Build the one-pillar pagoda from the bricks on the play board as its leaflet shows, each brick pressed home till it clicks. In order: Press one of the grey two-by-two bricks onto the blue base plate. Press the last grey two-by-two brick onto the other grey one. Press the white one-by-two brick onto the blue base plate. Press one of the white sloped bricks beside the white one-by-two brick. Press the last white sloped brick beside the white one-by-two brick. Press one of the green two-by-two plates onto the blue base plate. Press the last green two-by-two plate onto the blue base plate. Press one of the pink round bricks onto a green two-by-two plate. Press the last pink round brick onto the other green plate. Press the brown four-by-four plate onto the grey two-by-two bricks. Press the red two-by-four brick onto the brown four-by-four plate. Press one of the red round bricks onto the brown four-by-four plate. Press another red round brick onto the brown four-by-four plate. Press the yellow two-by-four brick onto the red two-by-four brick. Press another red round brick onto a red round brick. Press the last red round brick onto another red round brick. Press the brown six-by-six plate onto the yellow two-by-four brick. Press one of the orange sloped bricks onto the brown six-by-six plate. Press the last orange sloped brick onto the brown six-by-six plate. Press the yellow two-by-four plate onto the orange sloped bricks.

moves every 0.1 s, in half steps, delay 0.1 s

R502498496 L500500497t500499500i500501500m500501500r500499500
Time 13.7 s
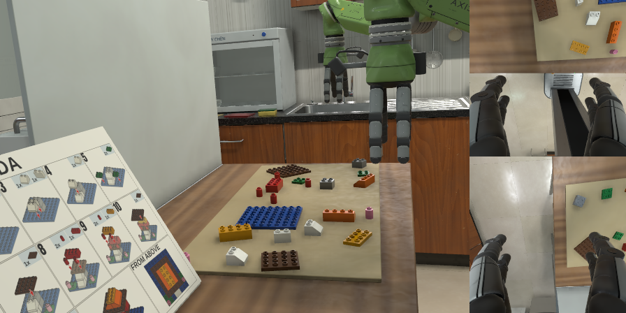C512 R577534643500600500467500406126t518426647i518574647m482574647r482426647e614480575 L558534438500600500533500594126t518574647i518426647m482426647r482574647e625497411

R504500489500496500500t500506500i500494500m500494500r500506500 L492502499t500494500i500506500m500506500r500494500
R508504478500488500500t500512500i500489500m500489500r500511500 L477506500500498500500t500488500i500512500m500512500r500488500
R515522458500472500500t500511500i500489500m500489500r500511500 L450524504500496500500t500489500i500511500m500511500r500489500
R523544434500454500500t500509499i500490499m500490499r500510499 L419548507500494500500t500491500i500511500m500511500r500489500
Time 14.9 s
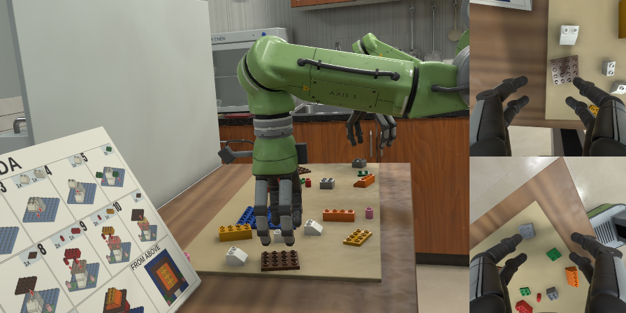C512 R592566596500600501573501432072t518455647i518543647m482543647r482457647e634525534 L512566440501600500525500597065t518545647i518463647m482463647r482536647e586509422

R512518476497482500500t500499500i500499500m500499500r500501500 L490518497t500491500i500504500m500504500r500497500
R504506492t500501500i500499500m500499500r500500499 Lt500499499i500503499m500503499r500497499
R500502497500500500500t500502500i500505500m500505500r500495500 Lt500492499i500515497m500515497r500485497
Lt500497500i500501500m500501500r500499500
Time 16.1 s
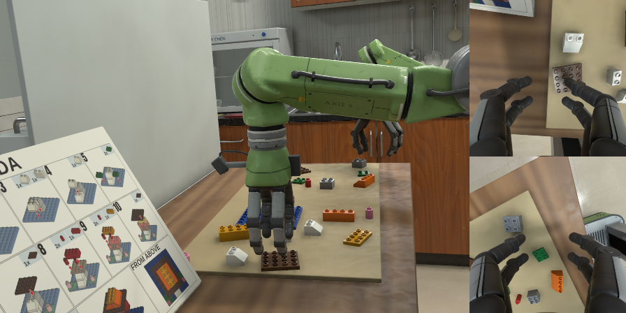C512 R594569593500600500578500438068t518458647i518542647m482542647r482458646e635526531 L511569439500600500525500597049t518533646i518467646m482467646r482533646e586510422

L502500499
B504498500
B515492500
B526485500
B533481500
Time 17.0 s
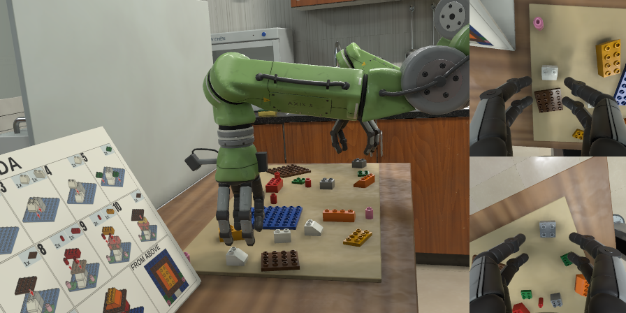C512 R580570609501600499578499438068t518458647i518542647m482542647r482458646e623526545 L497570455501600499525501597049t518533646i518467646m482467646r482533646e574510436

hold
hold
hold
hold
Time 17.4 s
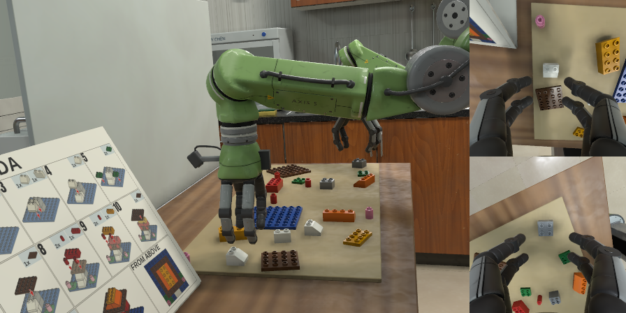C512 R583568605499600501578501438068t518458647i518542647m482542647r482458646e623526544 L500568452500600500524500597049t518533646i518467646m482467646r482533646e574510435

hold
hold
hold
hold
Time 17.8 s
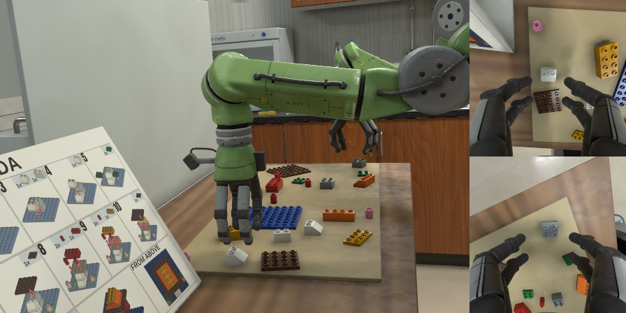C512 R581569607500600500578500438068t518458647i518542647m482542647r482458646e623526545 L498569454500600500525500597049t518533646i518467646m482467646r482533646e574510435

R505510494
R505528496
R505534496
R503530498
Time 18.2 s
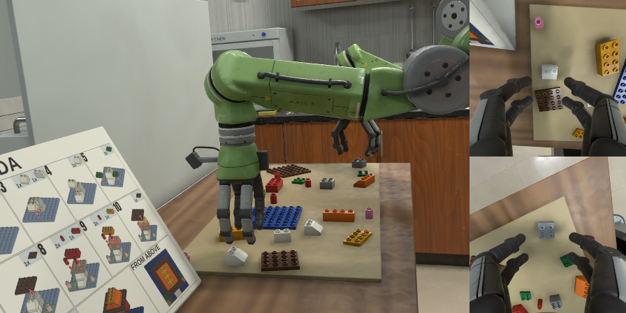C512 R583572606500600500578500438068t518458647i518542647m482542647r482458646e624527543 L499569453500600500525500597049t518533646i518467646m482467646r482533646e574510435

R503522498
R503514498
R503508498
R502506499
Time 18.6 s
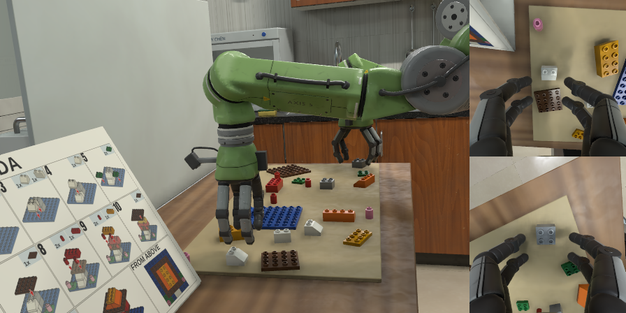C512 R583577606500600500578500438068t518458647i518542647m482542647r482458646e625527542 L499569453500600500525500597049t518533646i518467646m482467646r482533646e574510435

hold
hold
hold
hold
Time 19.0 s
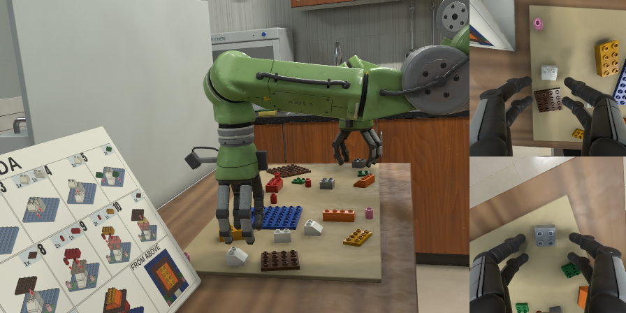C512 R583578606500600500578500438068t518458647i518542647m482542647r482458646e625527542 L498569453500600500525500597049t518533646i518467646m482467646r482533646e574510435

Rt500503500i500497500m500497500r500503500 L497492490
R503500498t500508500i500492500m500492500r500508500 L490486475
Rt500512500i500488500m500488500r500512500 L482478453
Rt500512500i500488500m500488500r500512500 L474474437
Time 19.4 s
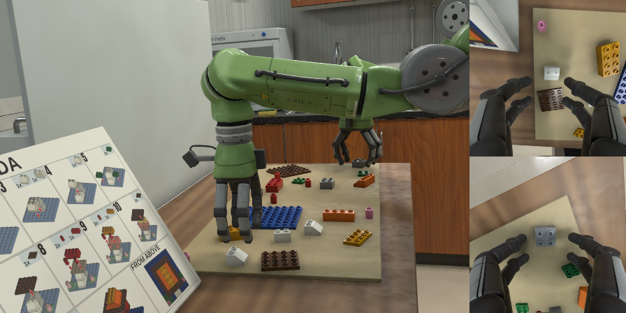C512 R583578606500600500578500438053t518465647i518535647m482535647r482465646e625527542 L496566448500600500525500597049t518533646i518467646m482467646r482533646e572509434

Rt500512500i500488500m500488500r500512500 L468474429
Rt500513500i500488500m500488500r500512500 L469478430
Rt500512500i500488500m500488500r500512500 L480486448
Rt500506500i500495500m500495500r500506500 L488494469
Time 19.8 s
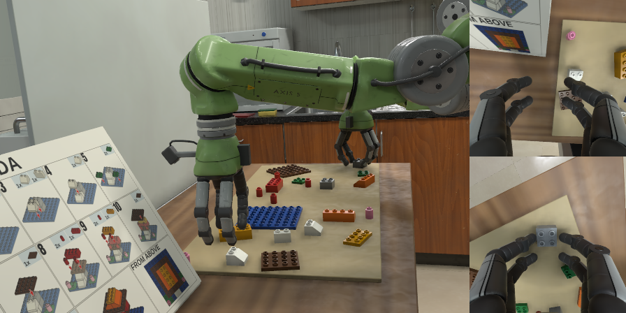C512 R583578606500600500578500438028t518479647i518523647m482522647r482478647e625527542 L490562435500600500525500597049t518533646i518467646m482467646r482533646e567505430

Rt500500499i500500499m500495500r500505500 L496496485
Rt500509497i500489497m500493498r500507498 L501498494
Rt500520492i500473489m500477490r500522490
Rt500530486i500460480m500467481r500533481
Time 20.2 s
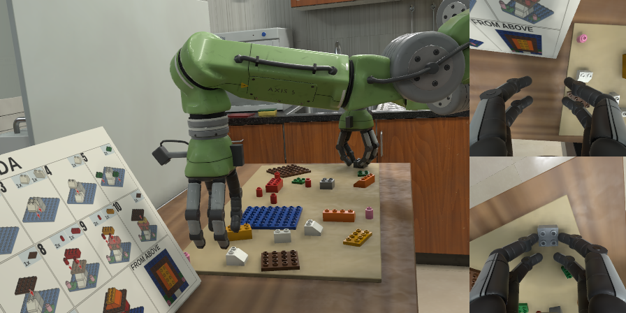C512 R583578606500600500578500438027t518480647i518523647m482513646r482487645e625527542 L489561432500600500525500597049t518533646i518467646m482467646r482533646e566505429

R502496499t500531484i500456476m500470481r500529481
R500492500t500529485i500458477m500477485r500523486
R500484500t500527486i500460479m500479487r500521487
R500474497t500526487i500461480m500480488r500520488
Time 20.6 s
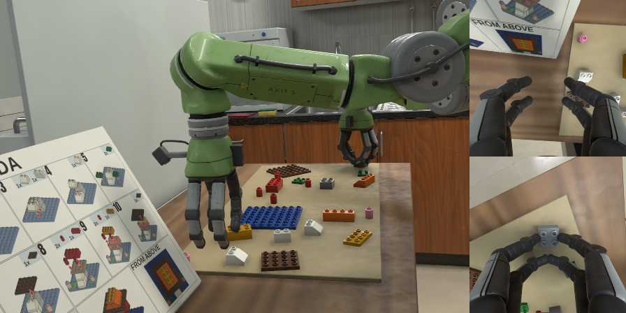C512 R583577606500600500578500438025t518482647i518523647m482505642r482495641e625527542 L489562432500600500525500597049t518533646i518467646m482467646r482533646e566505429

R496468488t500526488i500461481r500520489
R488468479500498500500r500519489
R474476460500494500500t500525488i500462481
R461486439500492500500
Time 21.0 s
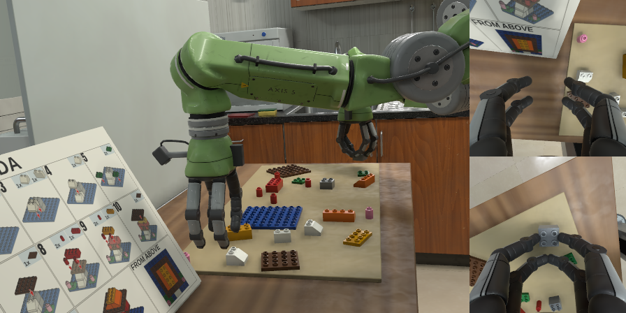C512 R581571603500600501579501439025t518482647i518523647m482505642r482495642e624528541 L489561432500600500525500597049t518533646i518467646m482467646r482533646e566505429

R448492424500488500500m500481489
R440494410497486500500
R436496405497484500500
R435498403498484501500
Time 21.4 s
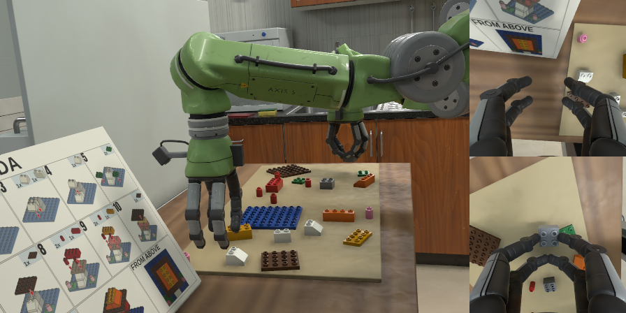C512 R568569585500600501584500446025t518482647i518523647m482505642r482495642e623529534 L489562432500600500525500597049t518533646i518467646m482467646r482533646e566505429

R435498403498484501500
R435496403498484501500
R436498405498484501500
R436498405498484501500
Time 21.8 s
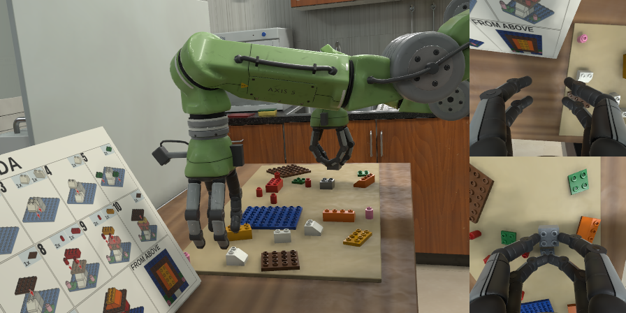C512 R554569564500600501590500457025t518482647i518523647m482505642r482495642e619529530 L489562432500600500525500597049t518533646i518467646m482467646r482533646e566505429

R435498403498484501500
R435500403498486501500
R435500406498488501500
R435498406498488501500
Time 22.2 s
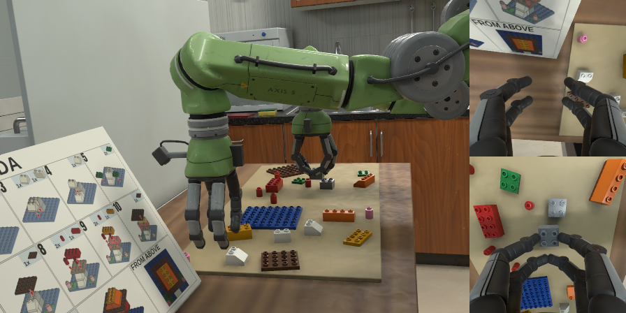C512 R540569543501600501595500468025t518482647i518523647m482505642r482495642e611527526 L489562432500600500525500597049t518533646i518467646m482467646r482533646e566505429

R435498403498490501500
R435498403497492502500
R435498406498494504500
R436500408500496503500
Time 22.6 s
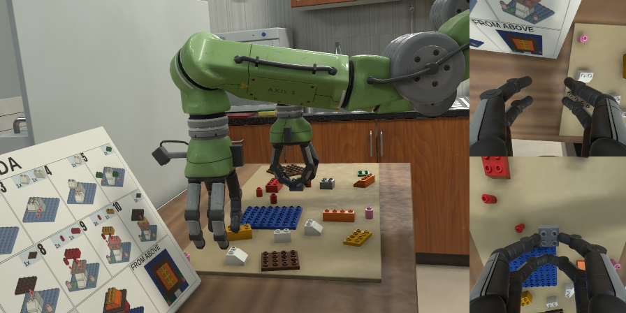C512 R523570520501600501597500475025t518482647i518523647m482505642r482495642e599521520 L489562432500600500525500597049t518533646i518467646m482467646r482533646e566505429

R445500419498496501500
R457500435
R470506455
R482512473
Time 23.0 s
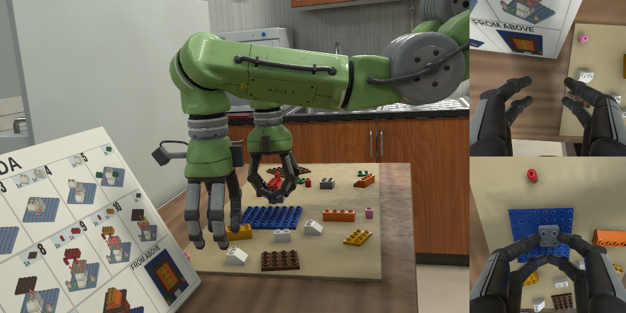C512 R513571505501600501597499477025t518482647i518523647m482505642r482495642e589515514 L489562432500600500525500597049t518533646i518467646m482467646r482533646e566505429

R493514491
R500514500
R502508503
hold
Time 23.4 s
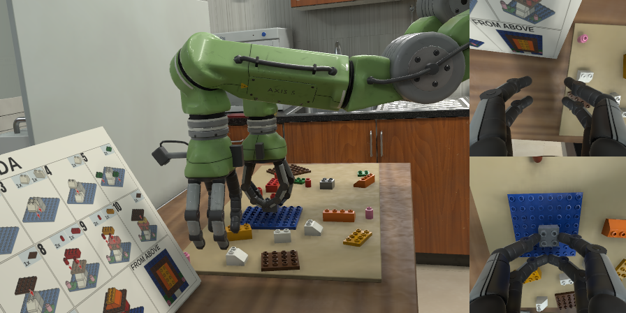C512 R512574503501600501597500477025t518482647i518523647m482505642r482495642e588514514 L489562432500600500525500597049t518533646i518467646m482467646r482533646e566505429

hold
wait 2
L502498503
R502498503 L502496506
hold
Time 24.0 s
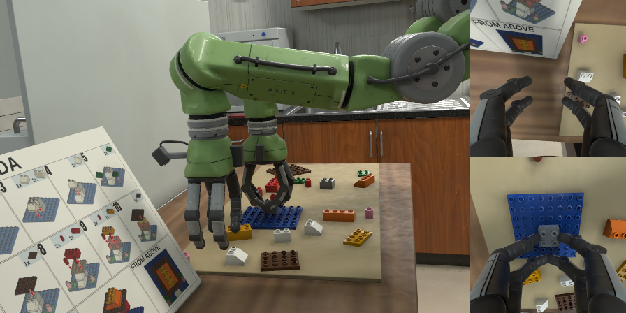C512 R512574503500600500597500477025t518482647i518523647m482505642r482495642e588515514 L489562432500600500525500597049t518533646i518467646m482467646r482533646e566505429

hold
hold
R500502503
R496504505499500498500
R498506504
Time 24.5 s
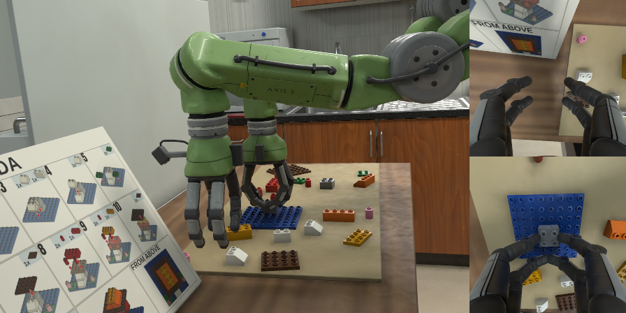C512 R511574504500600500597500477025t518482647i518523647m482505642r482495642e588514514 L489561433500600500525500597049t518533646i518467646m482467646r482533646e566505429

R500506503
R501506502500502500500
R503504500
R503502500500500500500
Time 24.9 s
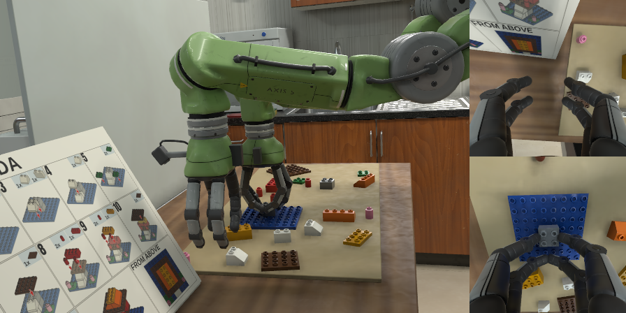C512 R511576504501600500597499476025t518482647i518523647m482505642r482495642e587513514 L489561433500600500525500597049t518533646i518467646m482467646r482533646e566505429

hold
hold
R504506502
R504514502
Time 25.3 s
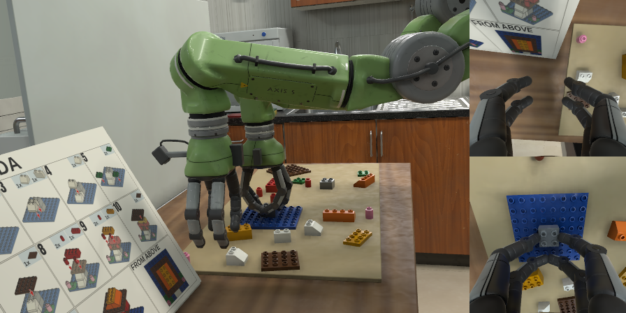C512 R511576504501600500597499476025t518482647i518523647m482505642r482495642e587513514 L489561433500600500525500597049t518533646i518467646m482467646r482533646e566505429

R507518502t500524489
R507520502
R507518502i500461480m500480488
R507516502
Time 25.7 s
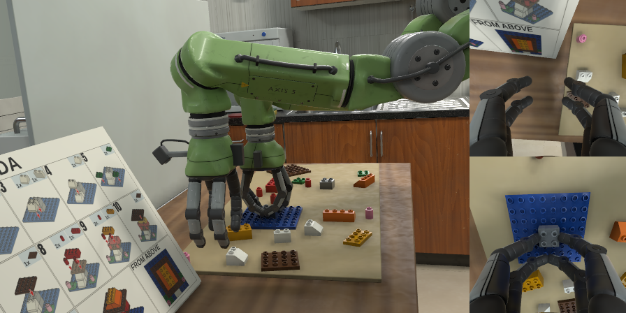C512 R511577504501600500597499476024t518482646i518523646m482505642r482495642e587513514 L489561433500600500525500597049t518533646i518467646m482467646r482533646e566505429

R507508502t500527487r500521488
R505502504i500460480m500479487r500521487
R504502502
hold
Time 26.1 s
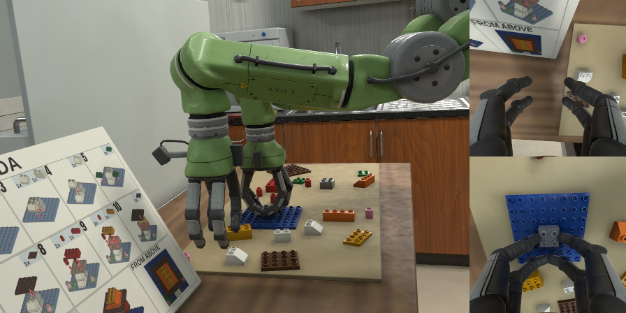C512 R511577504501600500597499476024t518482646i518523647m482505642r482495642e587513514 L489562433500600500525500597049t518533646i518467646m482467646r482533646e566505429

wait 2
R504502502t500521491i500469487m500484491r500516491
R504500502t500507497i500489497m500494497r500506497
Rt500499500i500500501m500501500r500499500
Rt500499500i500501500m500501500r500499500
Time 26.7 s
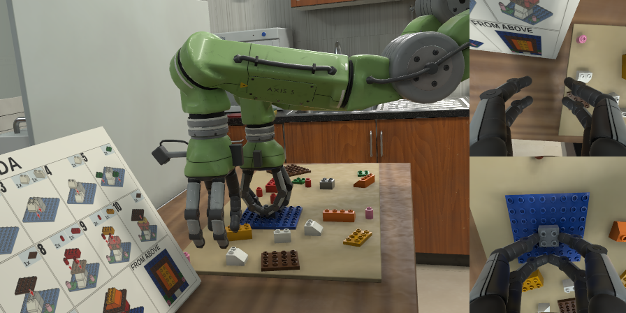C512 R511577504501600500597499476028t518480647i518524647m482507642r482493642e587513514 L489561433500600500525500597049t518533646i518467646m482467646r482533646e566505429

R504496502t500499500i500501500m500501500r500499500
R504490502t500499500i500502500m500502500r500498500
R504480502t500495500i500505499m500508501r500492501
R504472502t500489500i500510499m500518503r500482503
R509472508500494500500t500485500i500514500m500524504r500476504
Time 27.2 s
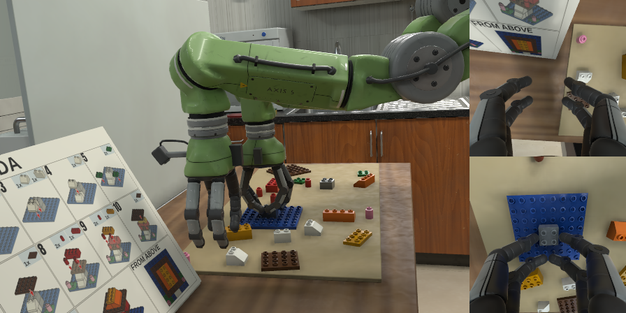C512 R511574504501600500597499476036t518476647i518528647m482512643r482488643e587514514 L489561433500600500525500597049t518533646i518467646m482467646r482533646e566505429

R518476519500484500500t500484500i500516500m500525503r500475503
R534484537500470500500t500490500i500510500m500518501r500482501
R547490554500456500500i500504499
R561494572500444500500i500499500
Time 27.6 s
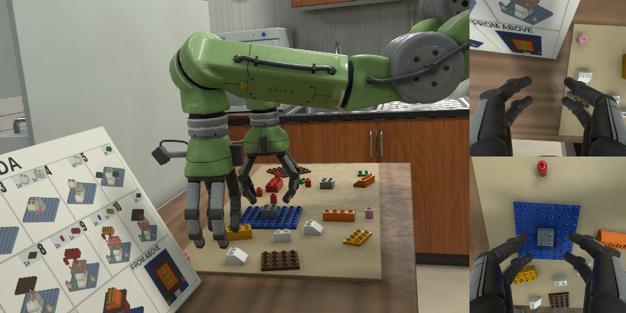C512 R516570510501600500600499493068t518459647i518543647m482539647r482461646e594518517 L489561433500600500525500597049t518533646i518467646m482467646r482533646e566505429

R571498582500436500500m500502500
R575502586500434500500
R576504588502434499500
R576504588502434499500
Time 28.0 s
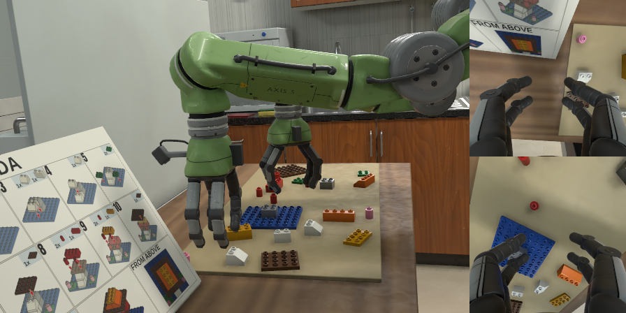C512 R533570530499600500589501545067t518458647i518542647m482541646r482459646e608526523 L489561433500600500525500597049t518533646i518467646m482467646r482533646e566505429

R576504588502436499500
R576504588502438499500
R575504586502440499500
R566504575502448499500
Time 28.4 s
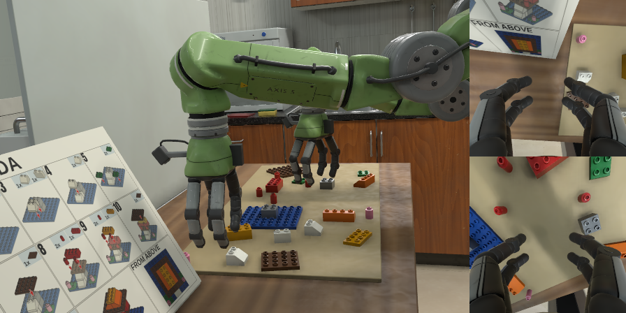C512 R549570549499600500559501581067t518458647i518542647m482541646r482459646e620529527 L489561433500600500525500597049t518533646i518467646m482467646r482533646e566505429

R553506562502460499500
R536508543502472499500
R522508526502484499500 L502500499
R511504511
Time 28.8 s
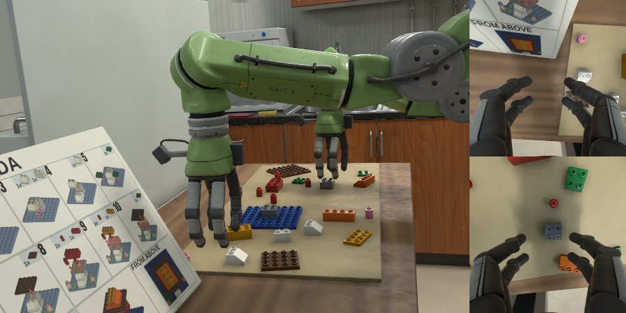C512 R557572559499600500539501592067t518458647i518542647m482541646r482459646e625530527 L489561433500600500525500597049t518533646i518467646m482467646r482533646e566505429

R505502504502498499500
hold
hold
hold
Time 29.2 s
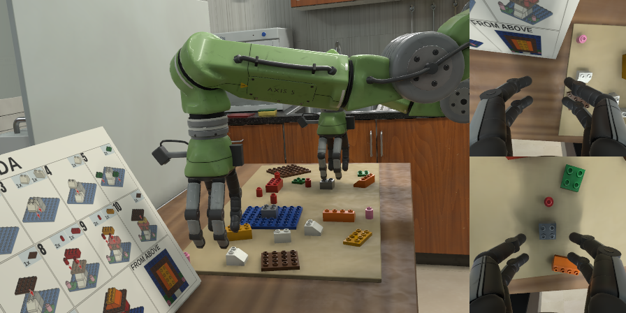C512 R558572559500600500539500592067t518458647i518542647m482541646r482459646e625530527 L489561433500600500525500597049t518533646i518467646m482467646r482533646e566505429

hold
R502500499
hold
hold
R502498499
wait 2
R501520502500502500500t500506500i500495500m500494500r500506501
R500538503t500511500i500489500m500489500r500511501
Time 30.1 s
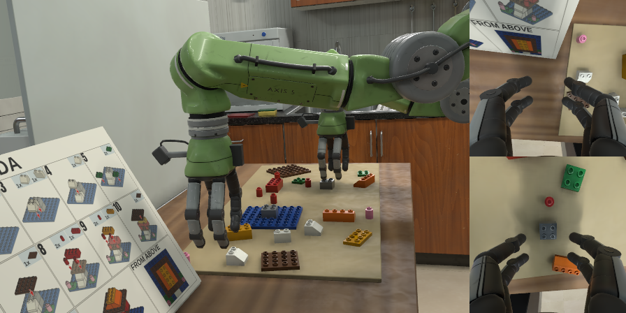C512 R557574559500600500539500592065t518460647i518541647m482540647r482460646e625530527 L489561433500600500525500597049t518533646i518467646m482467646r482533646e566505429

R500532503t500512500i500488500m500488500r500512500
R501516502t500513500i500488500m500488500r500512500
Rt500513500i500488500m500488500r500513500
R502500499t500513500i500487500m500488500r500512500
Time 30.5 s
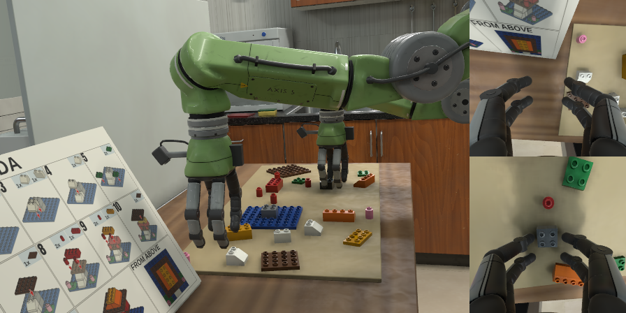C512 R557579559500600500539500592033t518477647i518526647m482525647r482475647e626530527 L489561433500600500525500597049t518533646i518467646m482467646r482533646e566505429

Rt500506500i500488500m500489500r500507500
Rt500500499i500500499m500495500r500506500
Rt500505498i500495498m500499499r500502499
Rt500516494i500480492m500486494r500516493
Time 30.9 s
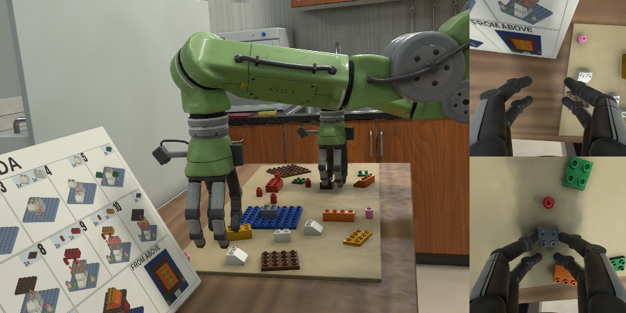C512 R557579559500600500539500592028t518479647i518524647m482516646r482484647e626530527 L489561433500600500525500597049t518533646i518467646m482467646r482533646e566505429

R503496500t500526489i500466485m500472486r500528485
R503492500t500532484i500455476m500466479r500534479
R502484499t500530485i500456476m500475484r500525485
R500476497498502501500t500528486i500458478m500477486r500523487
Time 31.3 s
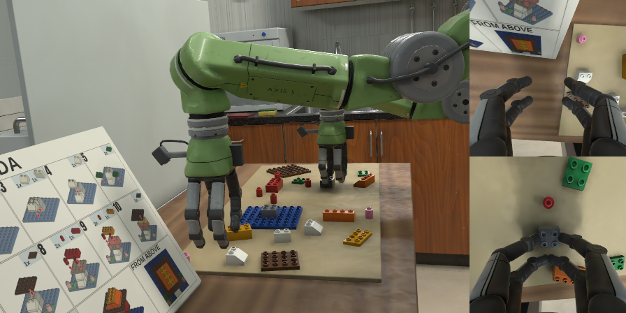C512 R557577559500600500539500592024t518483647i518523647m482505642r482496641e626530527 L489561433500600500525500597049t518533646i518467646m482467646r482533646e566505429

R494468492499506498500t500527487i500460480m500479488r500521488
R487466483499512498500t500526488i500461481m500480489r500519489
R472474464500522500500t500525488i500462482m500481489r500518489
R458484446500534500500t500524489i500463483m500482490r500517490
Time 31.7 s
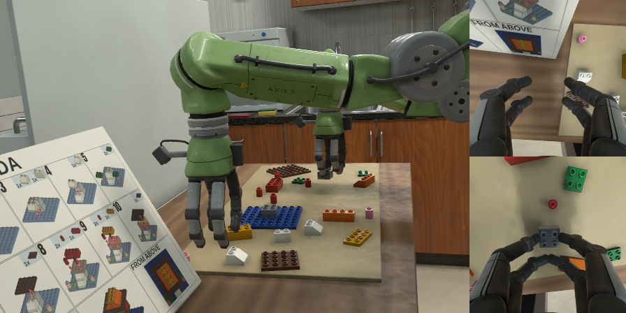C512 R552571553500600500551500586025t518482647i518523647m482506642r482496642e623530527 L489561433500600500525500597049t518533646i518467646m482467646r482533646e566505429

R446490430500546500500i500464483
R436492418500554500500t500523489i500465484m500483490r500516491
R431492411498558501500
R431494411498562501500
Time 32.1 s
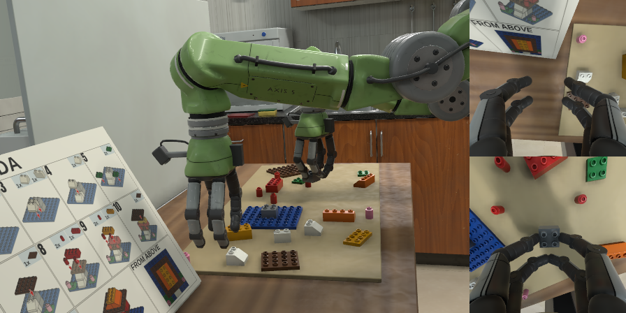C512 R540569538500600500578499563025t518482647i518523647m482506642r482495642e613527525 L489561433500600500525500597049t518533646i518467646m482467646r482533646e566505429

R431494411498564501500
R431492411500566503500
R433492413500568503500
R434494415500566503500
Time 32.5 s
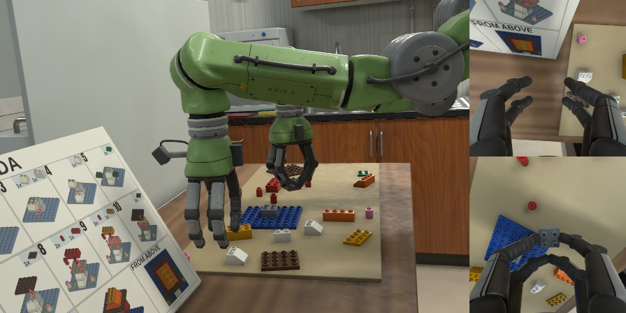C512 R522568516501600501599499511025t518482647i518523647m482506642r482495642e600522520 L489561433500600500525500597049t518533646i518467646m482467646r482533646e566505429

R442496426498558501500
R452500438498550501500
R468504459498536504500
R482508476498522504500
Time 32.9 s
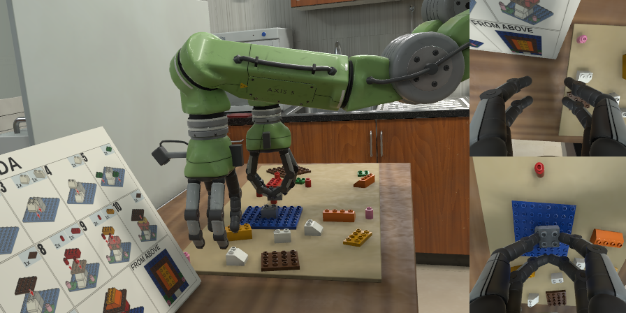C512 R513569504501600501598500480025t518482647i518523647m482506642r482495642e589515514 L489562432500600500525500597049t518533646i518467646m482467646r482533646e566505429

R494506492
R500500500
hold
hold
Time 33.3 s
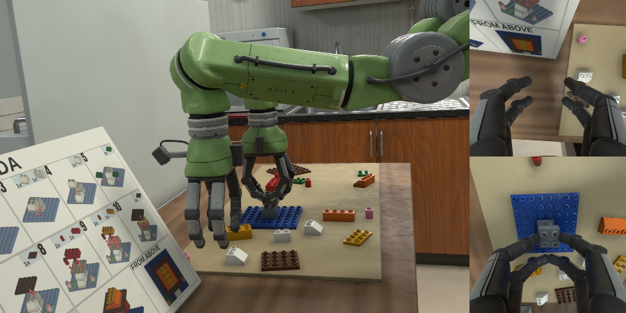C512 R512570503500600500597500476025t518482647i518523647m482506642r482495642e589515514 L489561433500600500525500597049t518533646i518467646m482467646r482533646e566505429

hold
hold
R502498503
R502498506
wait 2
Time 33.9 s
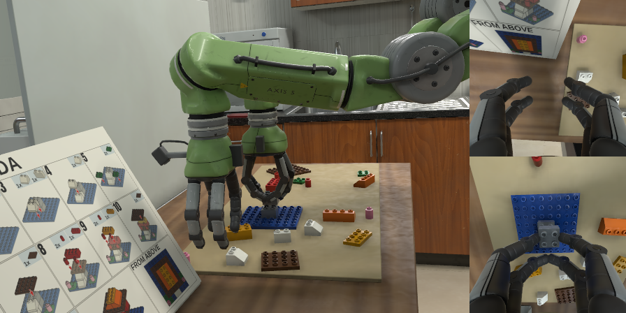C512 R512570503500600500597500477025t518482647i518523647m482506642r482495642e589515514 L489562433500600500525500597049t518533646i518467646m482467646r482533646e566505429

R503498500
hold
R501500502
R498502504500500497500
R496504505
R498504504
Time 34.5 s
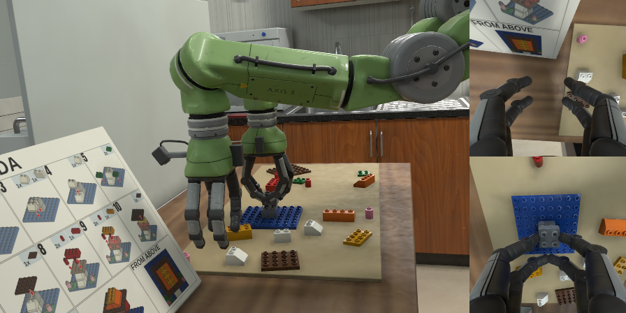C512 R511570504501600500597499477025t518482647i518523647m482506642r482495642e587514514 L489562433500600500525500597049t518533646i518467646m482467646r482533646e566505429

R500506503
R501506502
R503504500
hold
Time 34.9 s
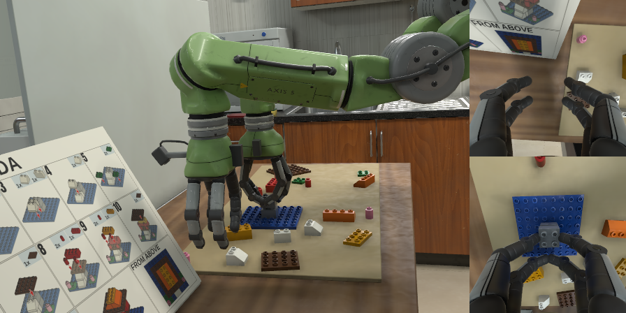C512 R511572504501600500597499476025t518482647i518523647m482506642r482495642e587513514 L489561433500600500525500597049t518533646i518467646m482467646r482533646e566505429

hold
R504498502
R504494502
R503496500
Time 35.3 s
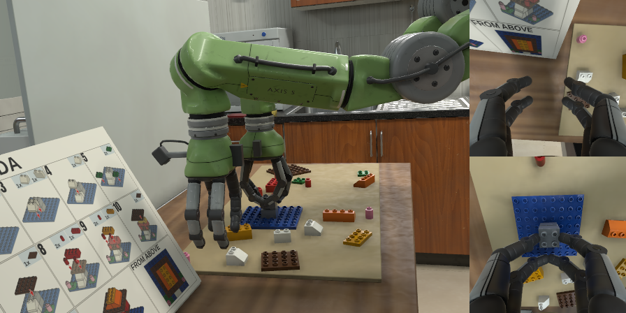C512 R511572504501600500597499477025t518482647i518523647m482506642r482495642e587514514 L489562433500600500525500597049t518533646i518467646m482467646r482533646e566505429

R503502500
hold
hold
R504506502
